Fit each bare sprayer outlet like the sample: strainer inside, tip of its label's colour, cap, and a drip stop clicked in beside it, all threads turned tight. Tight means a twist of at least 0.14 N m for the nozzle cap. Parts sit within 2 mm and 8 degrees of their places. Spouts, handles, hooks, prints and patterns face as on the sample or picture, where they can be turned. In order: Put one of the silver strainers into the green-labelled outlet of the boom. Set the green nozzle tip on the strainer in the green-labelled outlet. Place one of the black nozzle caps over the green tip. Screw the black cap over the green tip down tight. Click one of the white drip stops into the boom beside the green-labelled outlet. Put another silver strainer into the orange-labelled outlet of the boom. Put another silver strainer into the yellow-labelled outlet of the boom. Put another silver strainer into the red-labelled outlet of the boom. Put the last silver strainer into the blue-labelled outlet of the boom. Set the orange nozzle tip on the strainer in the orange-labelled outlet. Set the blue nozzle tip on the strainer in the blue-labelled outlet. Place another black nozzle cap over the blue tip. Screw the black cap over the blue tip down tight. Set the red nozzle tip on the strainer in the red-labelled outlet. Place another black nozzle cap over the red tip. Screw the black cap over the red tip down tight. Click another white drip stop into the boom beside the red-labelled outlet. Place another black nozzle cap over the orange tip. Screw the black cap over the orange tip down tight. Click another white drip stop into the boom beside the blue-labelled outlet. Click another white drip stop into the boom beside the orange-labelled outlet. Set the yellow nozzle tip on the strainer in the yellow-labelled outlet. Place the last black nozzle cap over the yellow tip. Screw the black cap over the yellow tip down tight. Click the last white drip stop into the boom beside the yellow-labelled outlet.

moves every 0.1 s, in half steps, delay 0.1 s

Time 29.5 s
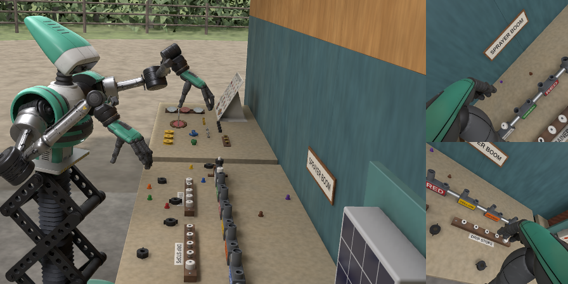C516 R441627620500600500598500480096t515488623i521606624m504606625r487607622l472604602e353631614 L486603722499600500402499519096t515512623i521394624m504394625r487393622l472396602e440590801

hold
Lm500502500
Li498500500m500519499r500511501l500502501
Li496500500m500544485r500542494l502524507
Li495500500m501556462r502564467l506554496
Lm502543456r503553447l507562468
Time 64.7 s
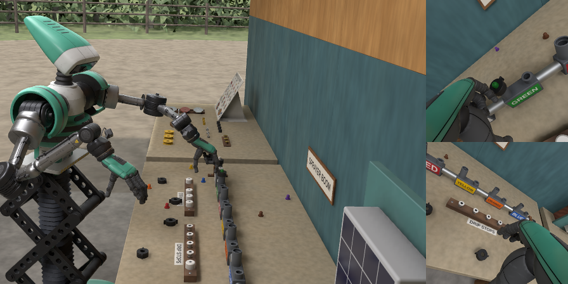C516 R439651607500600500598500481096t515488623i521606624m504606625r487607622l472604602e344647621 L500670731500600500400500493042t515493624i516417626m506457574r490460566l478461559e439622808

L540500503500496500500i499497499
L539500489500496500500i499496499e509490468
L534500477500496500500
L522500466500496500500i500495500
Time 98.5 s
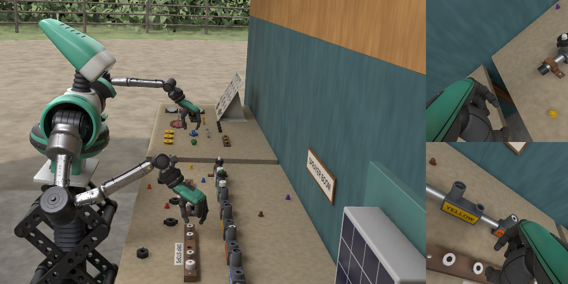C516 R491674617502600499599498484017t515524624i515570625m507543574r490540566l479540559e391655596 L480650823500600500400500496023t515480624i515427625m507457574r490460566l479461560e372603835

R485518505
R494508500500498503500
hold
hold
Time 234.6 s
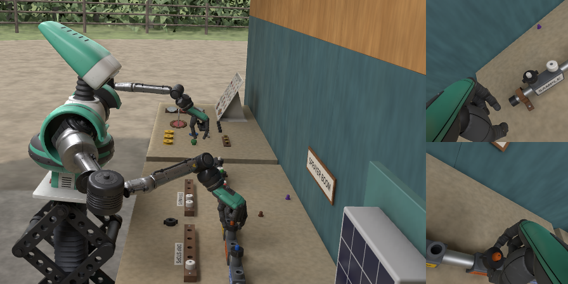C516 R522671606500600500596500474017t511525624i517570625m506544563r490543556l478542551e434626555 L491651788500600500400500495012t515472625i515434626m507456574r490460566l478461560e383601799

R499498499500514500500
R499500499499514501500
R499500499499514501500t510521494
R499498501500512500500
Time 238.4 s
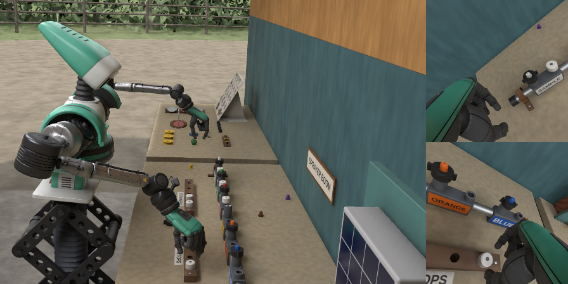C516 R491677573500600500594500466023t514520624i515573625m506543574r490540566l478539559e396598543 L491651788500600500400500495012t515472625i515434626m507456574r490460566l478461560e383601799

hold
R501498499
R503498500
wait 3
R501510499
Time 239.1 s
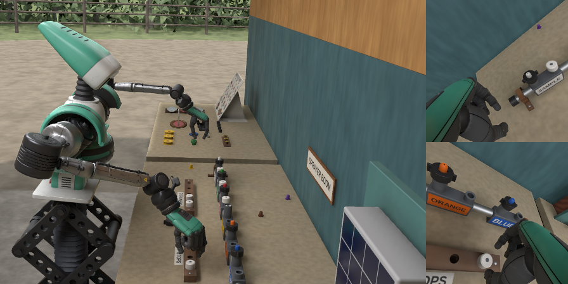C516 R491677573500600500594500466023t514520624i515573625m506543574r490540566l478539559e397599543 L491651788500600500400500495012t515472625i515434626m507456574r490460566l478461560e383601799

R503522497
R503530497
R501530499
R501524499
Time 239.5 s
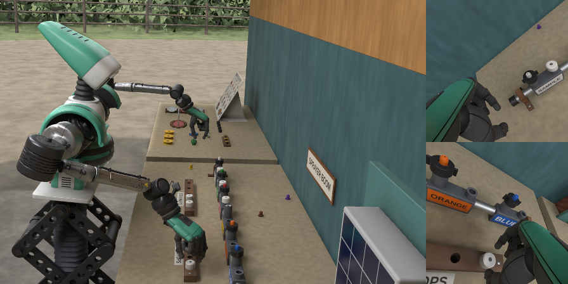C516 R491681572500600500594500466023t514520624i515573625m506543574r490540566l478539559e398600543 L491651788500600500400500495012t515472625i515434626m507456574r490460566l478461560e383601799

R500516500t501502500i500498500
R500510500t501504500i500496500
hold
R500502500i500496500
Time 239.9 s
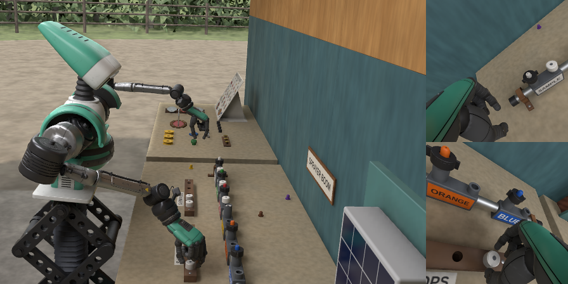C516 R492685572500600500594500466020t515522624i515571625m506543574r490540566l478539559e400601543 L491651788500600500400500495012t515472625i515434626m507456574r490460566l478461560e383601799

R500502500t500503500i500496500
R500502500i500496500
R500502500i500496500
Rt500503500i500496500
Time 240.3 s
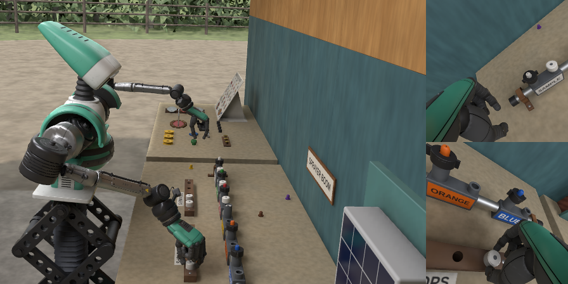C516 R492685572500600500594500466015t515525624i515567625m506543574r490540566l478539559e400602543 L491651788500600500400500495012t515472625i515434626m507456574r490460566l478461560e383601799

Rt500500501i500501500
Rt500506499i500494498m500500499l501501500
Rt501513497i502487496m500500497r500501498l501501498
R500498500t502519494i503481494r500500497
R500488500m500500497l501500497
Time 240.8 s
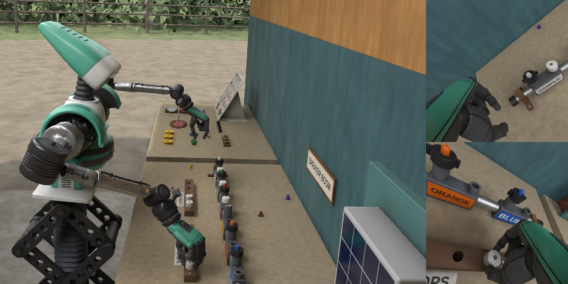C516 R492685572500600500594500466012t515527624i516565625m506543572r490540565l479539558e400602543 L491651788500600500400500495012t515472625i515434626m507456574r490460566l478461560e383601799

R500472500t501519494i502482494m500500497r500500497
R505452494t501518495m500500497r500500497l500500498
R516438488m500500497l500500498
R537436474t502518495m500500497r500500497l500500498
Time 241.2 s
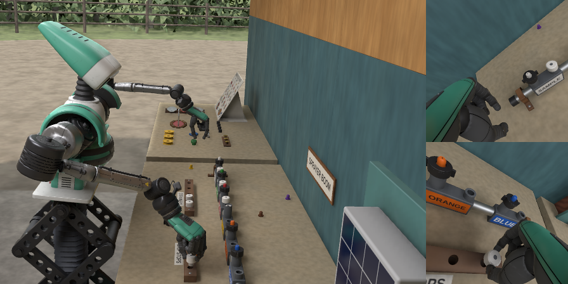C516 R493678571500600500594500466011t515528624i515565625m506544569r490540561l479539555e398600543 L491651788500600500400500495012t515472625i515434626m507456574r490460566l478461560e383601799

R558444458
R573456448m500500497r500501497l500501498
R580468446
R580480446
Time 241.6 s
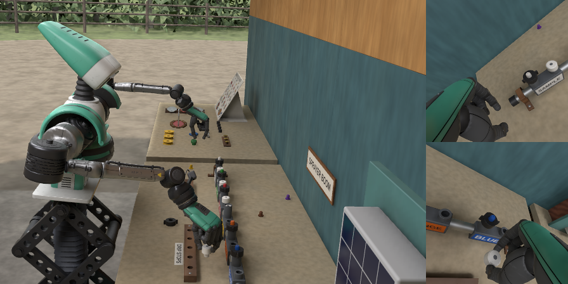C516 R505667562500600500594500466011t515528624i515565625m507544565r491540558l479540553e401602543 L491651788500600500400500495012t515472625i515434626m507456574r490460566l478461560e383601799

R578488446499498499500m500501498r499501499l500501499
R568496451
R556500458499500499500
R539504471m500501499r500501499l500501499
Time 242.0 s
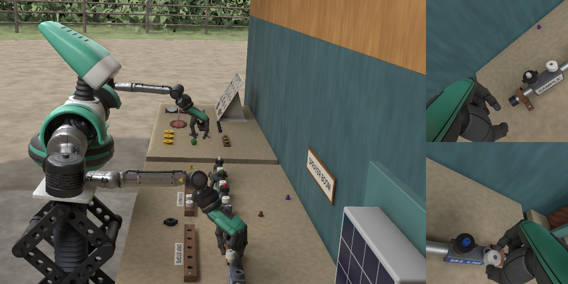C516 R520666552499600501594501467012t515528624i515565625m507544563r490541557l478541552e412611544 L491651788500600500400500495012t515472625i515434626m507456574r490460566l478461560e383601799

R527504481
hold
R503500497
hold
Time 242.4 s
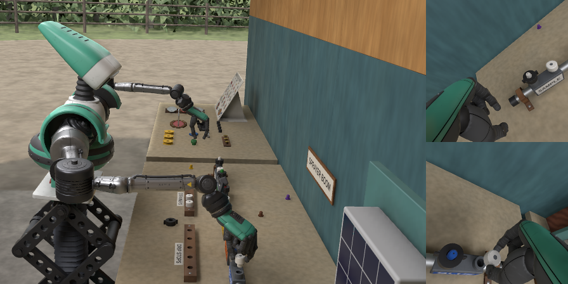C516 R525666549500600500594500467012t515528624i515565625m507545562r490542556l478542551e417615545 L491651788500600500400500495012t515472625i515434626m507456574r490460566l478461560e383601799

hold
hold
R500504503
R499508504
R499510504
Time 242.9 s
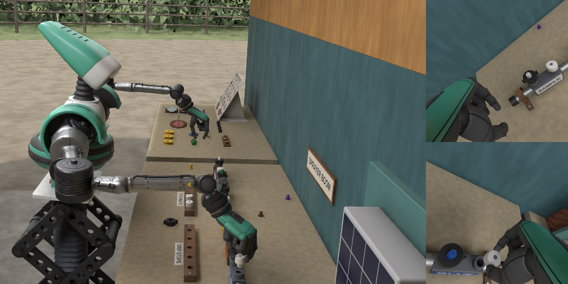C516 R525666548500600500594500467012t515528624i515565625m507545562r490542556l478542551e417615545 L491651788500600500400500495012t515472625i515434626m507456574r490460566l478461560e383601799

R499510501
R500508503
R500508503
R500510503
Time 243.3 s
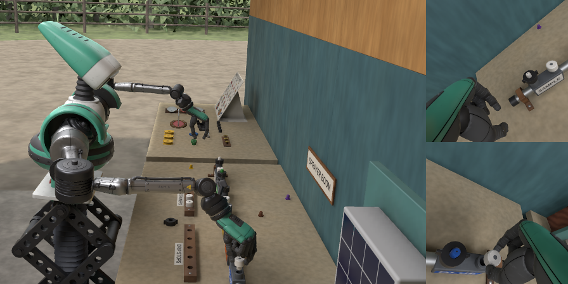C516 R525669549500600500594500467012t515528624i515565625m507545562r490542556l478542551e417615545 L491651788500600500400500495012t515472625i515434626m507456574r490460566l478461560e383601799

R499510501
R500510500
R500510500
R500510500
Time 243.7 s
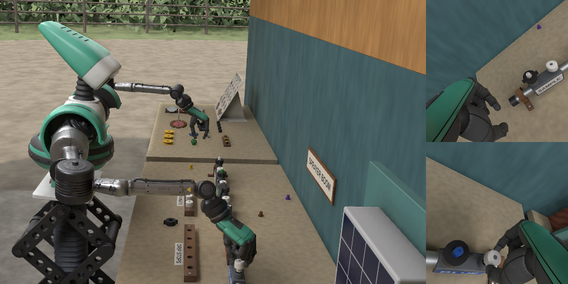C516 R525671549500600500594500467012t515528624i515565625m507545562r490542556l478542551e417616546 L491651788500600500400500495012t515472625i515434626m507456574r490460566l478461560e383601799

R499510499
R499510499
R500508500
R500508500
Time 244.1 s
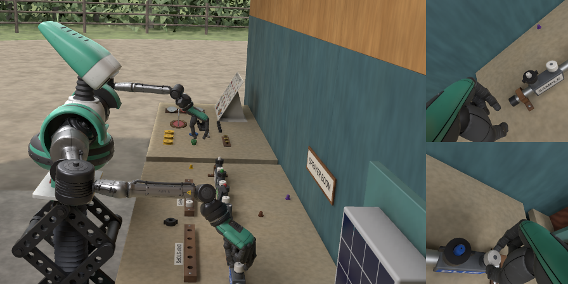C516 R525673549500600500594500467012t515528624i515565625m507545562r490542556l478542551e418616546 L491651788500600500400500495012t515472625i515434626m507456574r490460566l478461560e383601799

R500510500
hold
hold
hold
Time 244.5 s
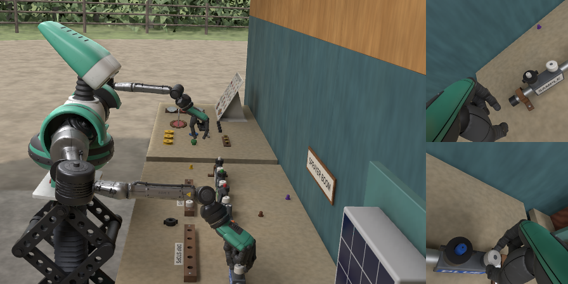C516 R525674549500600500594500467012t515528624i515565625m507545562r490542556l478542551e418616546 L491651788500600500400500495012t515472625i515434626m507456574r490460566l478461560e383601799

Rt502523492i504478492m500500501r500501500
R500508500t503536484i506466484
R500512500t505540480i508462480
R500516500t505541480i507461479
R500522500
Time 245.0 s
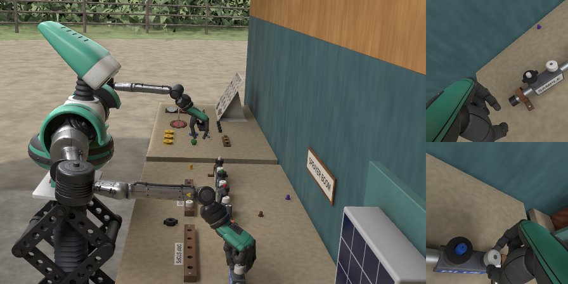C516 R525674549501600500594499467011t514529624i516564625m507545563r490543556l478542551e418616546 L491651788500600500400500495012t515472625i515434626m507456574r490460566l478461560e383601799

R500526500
R500530500m500500499
R501534499
R501536499
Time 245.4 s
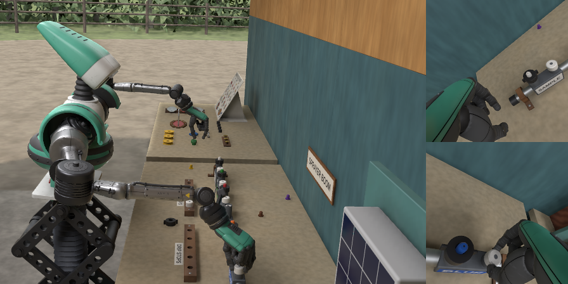C516 R525675549501600500594499467011t514529623i516564625m507545563r490543556l478542551e418617546 L490651789500600500400500495012t515472625i515434626m507456574r490460566l478461560e383601799

R501540499
R501546499
R501550499
R500552500
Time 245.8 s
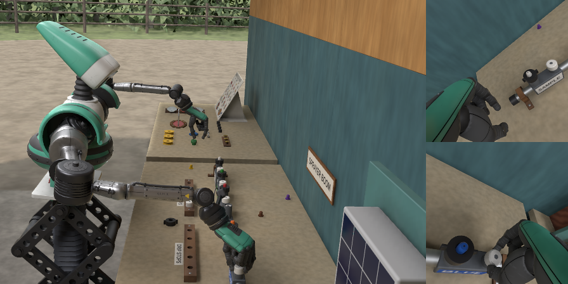C516 R525675549502600500594498466011t513529623i516564624m507545562r490543556l478542551e418617546 L490651789500600500400500495012t515472625i515434626m507456574r490460566l478461560e383601799

R501546501
R505506497500500500500
hold
L507500495
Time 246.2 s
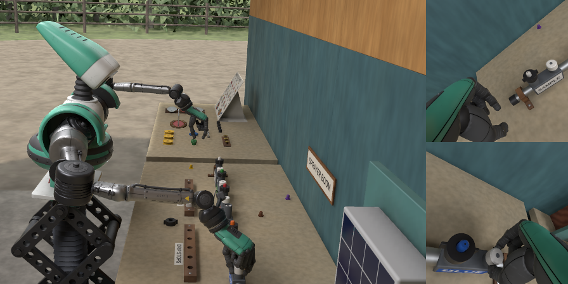C516 R525677549502600499594498466010t513529623i516563624m507545562r490543556l478542551e418617546 L490651789500600500400500495012t515472625i515434626m507456574r490460566l478461560e383601799

hold
hold
hold
R503504500
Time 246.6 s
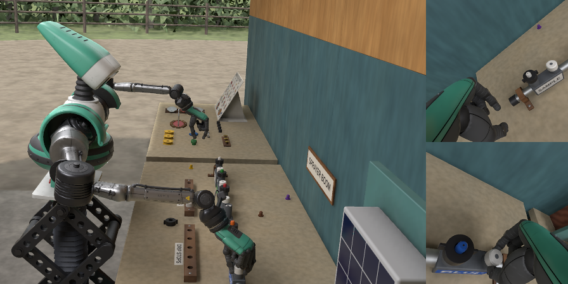C516 R525677549502600499594498466011t513527624i516562624m507545562r490543556l478542551e418617546 L491651788500600500400500495012t515472625i515434626m507456574r490460566l478461560e383601799

R500498500
R500494500
R500490500
hold
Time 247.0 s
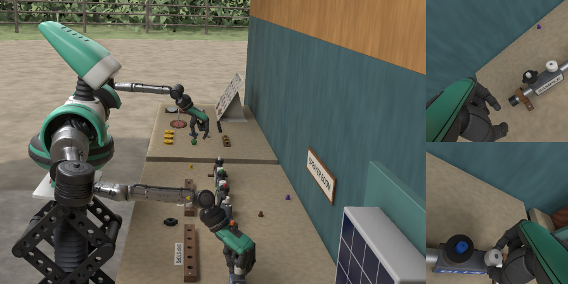C516 R525677549501600500594498466011t513528624i516562624m507545562r490543556l478542551e417617546 L491651788500600500400500495012t515472625i515434626m507456574r490460566l478461560e383601799

R500490500500500500500 L499500501
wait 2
Rt505533487i505471487
R500488500t501512497i501490497
Rt500499500i500501500
Ri501501500
R499490501t500499499i500502500
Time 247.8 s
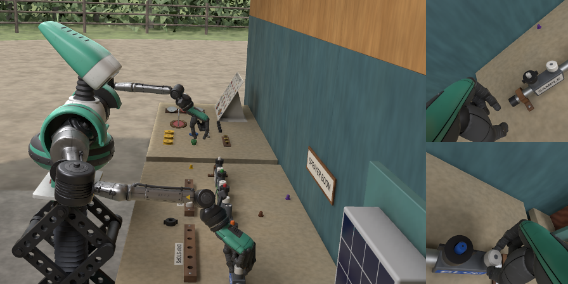C516 R525676549502600500594498466013t513526624i516563625m507545562r490543556l478542551e417616546 L491651788500600500400500495012t515472625i515434626m507456574r490460566l478461560e383601799

R497496503i500503500
R499488501t501494500i500506500m500499502r500499501l500499501
R499472501t502495500i500507500m500499505r500498503
R495448509500496500500t502495501i500507501m500498507r500498507l501497503
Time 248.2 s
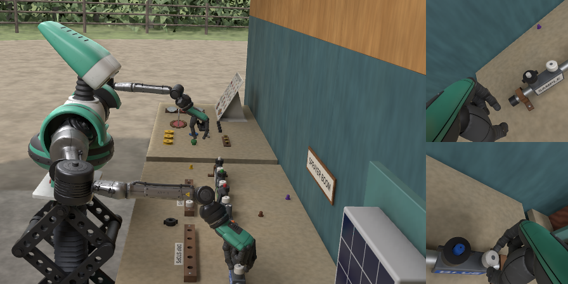C516 R525673549502600500594498466017t513524623i516566625m507545563r490543556l478542551e417616545 L491651788500600500400500495012t515472625i515434626m507456574r490460566l478461560e383601799

R490430520500494500500t501499501i499503501m500499507l501498505
R484424542500492500500i499502501m500500506r500500503l500499503
R481428566499490501500i499500500m500500505r500500502l500500502
R476438581499490501500r500500502l500500502
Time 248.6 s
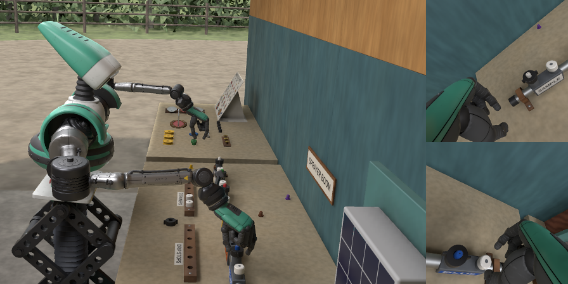C516 R523660553502600500595498470023t514520624i515573626m507543571r490541563l479539556e415613545 L491651788500600500400500495012t515472625i515434626m507456574r490460566l478461560e383601799

R474450592501490501500t501500500
R472464598501488501500r500500502
R469474601501488501500l500500502
R471482602500488500500
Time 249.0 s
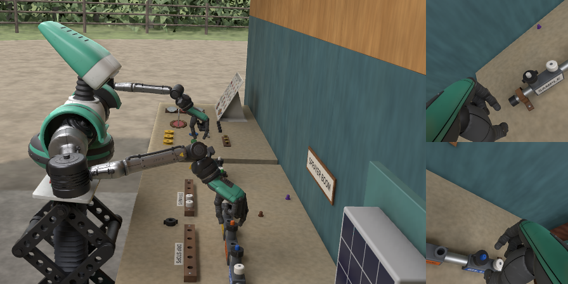C516 R518649572502600500597498477023t515520625i515573625m507543574r490540565l478539557e415611545 L491651788500600500400500495012t515472625i515434626m507456574r490460566l478461560e383601799

R471486602500486500500
R471492605500486503500l501500501
R469496604500486503500
R469502604500486500500e541518517
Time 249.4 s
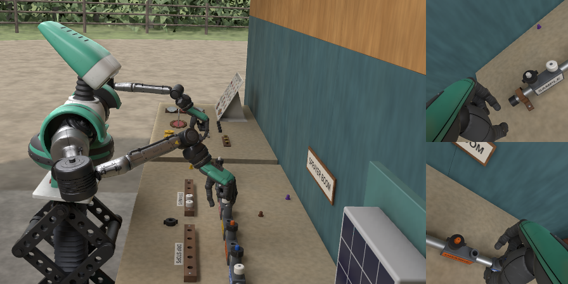C516 R512646594502600499599498486023t515520625i515573625m507543574r490540566l478539559e420614546 L491651788500600500400500495012t515472625i515434626m507456574r490460566l478461560e383601799

R471506602500484500500
R472508604500484500500
R472514604501484501500
R471518602500486500500
